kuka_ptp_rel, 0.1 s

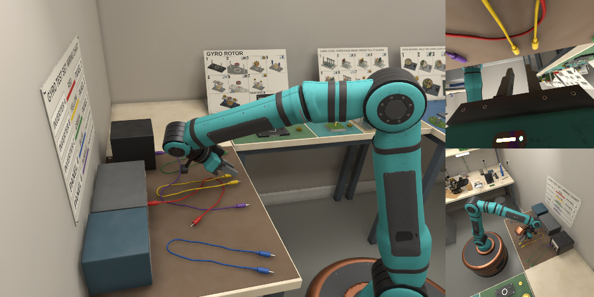R joints 18 13 103 -29 106 147, 559 -269 60, -73 -25 -63, 32 -95 1, 25. Base. Camera 638 604 663, -4 -86 -51, -100 3 4

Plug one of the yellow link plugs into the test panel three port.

; hold
